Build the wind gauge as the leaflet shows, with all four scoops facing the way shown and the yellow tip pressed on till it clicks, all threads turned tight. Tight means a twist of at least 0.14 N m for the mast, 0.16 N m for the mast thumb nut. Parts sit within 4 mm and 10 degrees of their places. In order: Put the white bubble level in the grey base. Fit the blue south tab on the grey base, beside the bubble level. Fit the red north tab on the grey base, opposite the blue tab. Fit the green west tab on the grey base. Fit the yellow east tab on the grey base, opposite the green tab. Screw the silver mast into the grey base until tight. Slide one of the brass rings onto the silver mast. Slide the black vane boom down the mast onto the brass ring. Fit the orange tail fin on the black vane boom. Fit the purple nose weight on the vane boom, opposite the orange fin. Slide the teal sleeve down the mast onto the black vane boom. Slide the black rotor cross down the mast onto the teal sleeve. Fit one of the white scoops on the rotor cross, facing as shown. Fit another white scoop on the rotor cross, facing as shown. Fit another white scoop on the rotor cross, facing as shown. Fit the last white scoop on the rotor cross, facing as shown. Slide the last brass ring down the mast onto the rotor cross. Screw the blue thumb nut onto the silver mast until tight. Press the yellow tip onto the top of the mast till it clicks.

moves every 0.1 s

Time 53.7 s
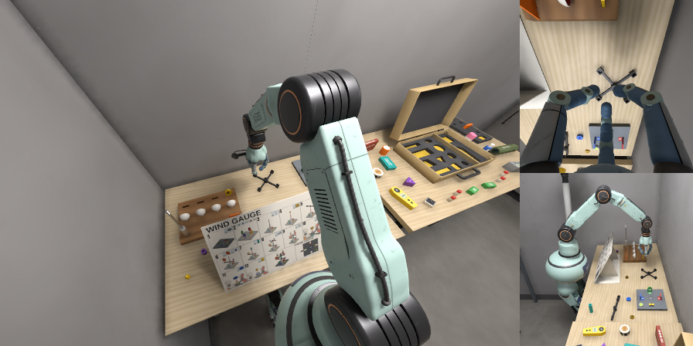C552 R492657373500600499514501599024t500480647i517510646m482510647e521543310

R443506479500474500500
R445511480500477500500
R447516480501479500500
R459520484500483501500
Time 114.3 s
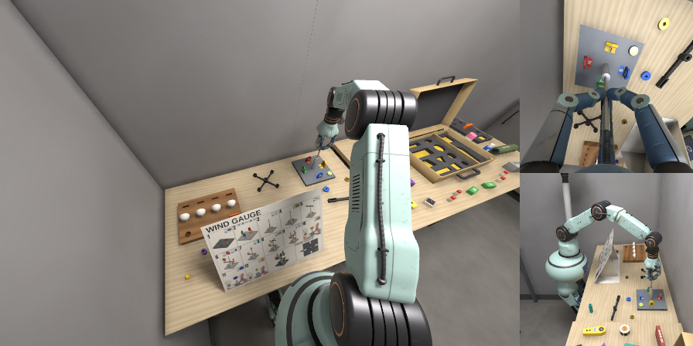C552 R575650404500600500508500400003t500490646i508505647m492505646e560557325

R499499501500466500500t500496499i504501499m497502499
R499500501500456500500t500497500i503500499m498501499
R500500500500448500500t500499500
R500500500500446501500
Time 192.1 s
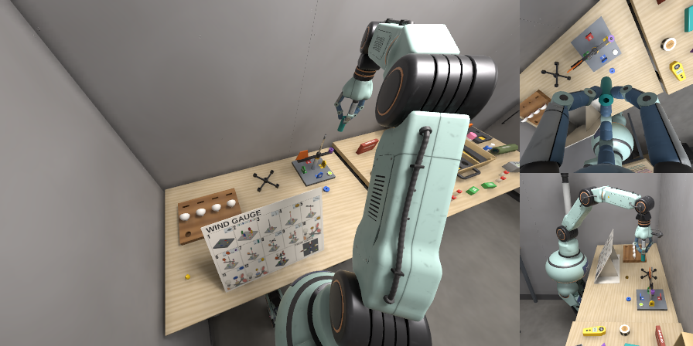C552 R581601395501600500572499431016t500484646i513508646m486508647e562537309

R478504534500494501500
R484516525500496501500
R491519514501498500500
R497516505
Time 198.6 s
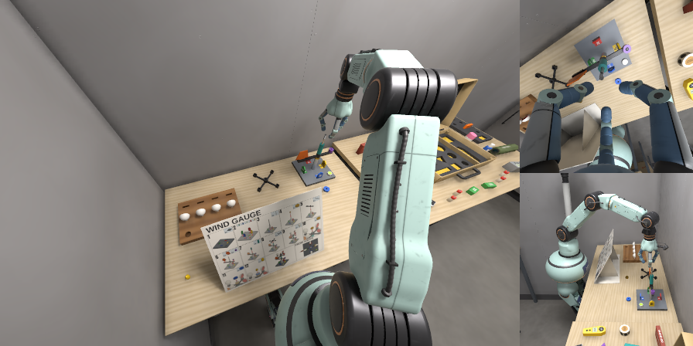C552 R577622398500600501578501437044t500470647i526515647m474515647e560543316

R513511464499494500500
R513529463499491500500
R513544465500489500500
R511552469500487500500
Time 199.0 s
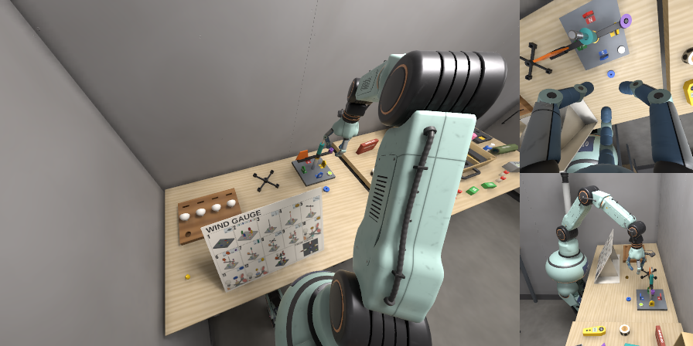C552 R583636382500600501586501449044t500470647i526515647m474515647e561535308

R509554473500486500500
R506558477500485500500
R504560481500484500500
R503560486500485500500
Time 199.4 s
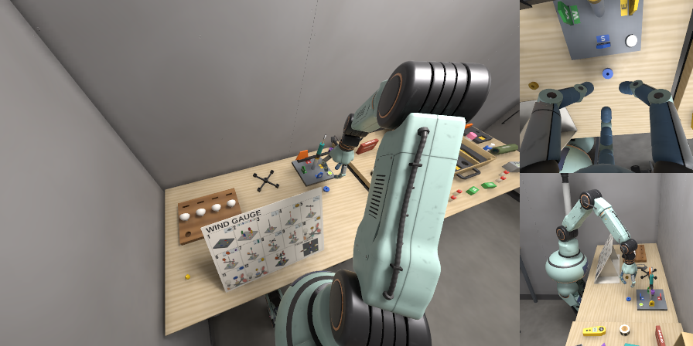C552 R585659374499600500595501468044t500470647i526515647m474515647e565540312

R502557491500486500500
R501550494500489500500
R500540497500492499500
R500527499500495499500
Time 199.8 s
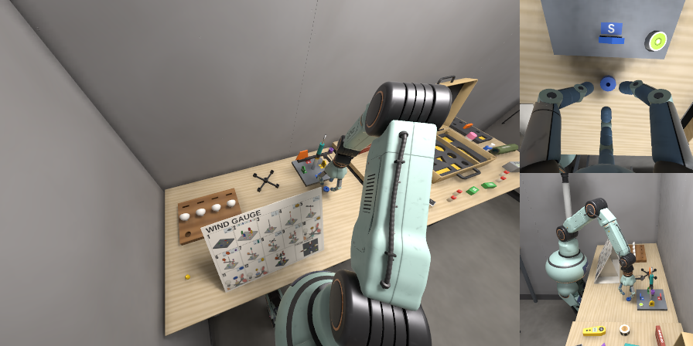C552 R586682371500600500599500485044t500470647i526515647m474515647e568551320

R500518500
R500509500500499500500
hold
hold
hold
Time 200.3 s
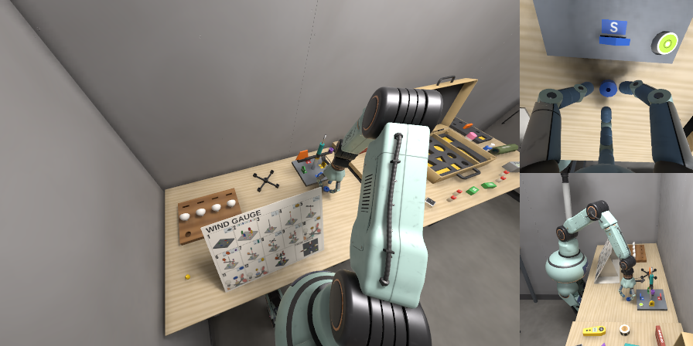C552 R586686371500600500599500487044t500470647i526515647m474515647e568554322

hold
R502507500t500499500i501501500m499501500
R503514500
R502515500
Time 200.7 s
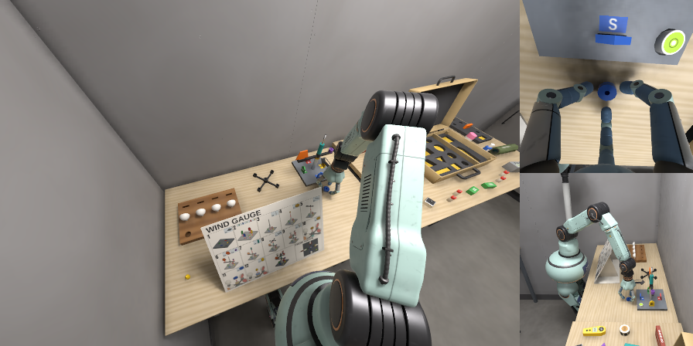C552 R586689371500600499599500487046t500469647i527515647m473515647e569557323

R501511500
R500506500
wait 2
R500500500
Rt500505500i496498500m505497500
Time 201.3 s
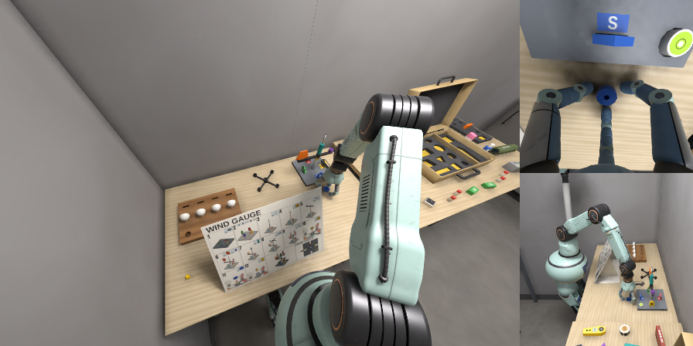C552 R587692371500600500599500487046t500469647i527516647m473516647e569559324

hold
Rt500505500i496498500m505497500
Rt500505500i496497500m505497500
Rt500505500i496497500m505497500
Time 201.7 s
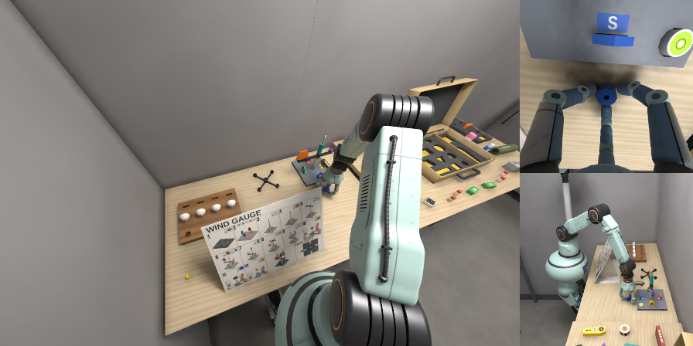C552 R587692371500600500599500487034t500475647i523513647m479512647e569559324

Rt500505500i496497500m505497500
Rt500505500i495498500m505497500
Rt500502499i497499499m504498498
Rt500506497i492496496m509495495
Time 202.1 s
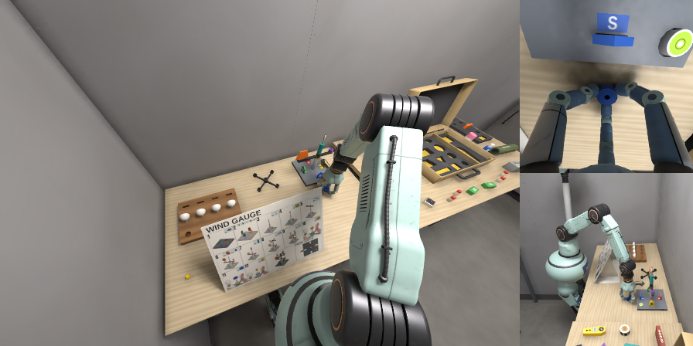C552 R587692371500600500599500487028t500479647i520512647m481511648e569559324

Rt500510495i487492493m514492492
Rt500511495i486492493m514492492
Rm514492493
hold
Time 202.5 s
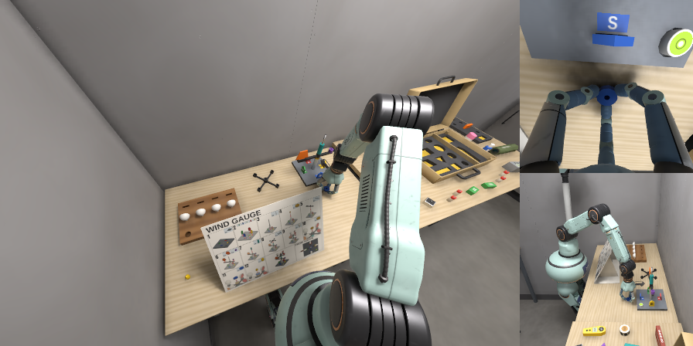C552 R587692371500600500599500487026t500480646i519511646m483510646e569559324

hold
R499490500
R496480498500501500500
R487472494
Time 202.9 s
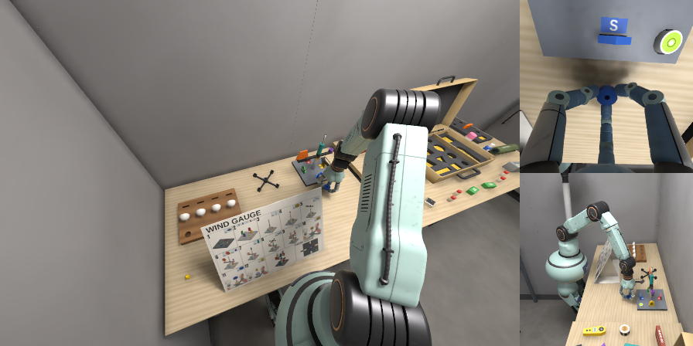C552 R585686370500600500599500486026t500480646i519511646m483510646e568555323

R477471489500501500500
R470480485500500500500
R468493484
R472507487499499500500
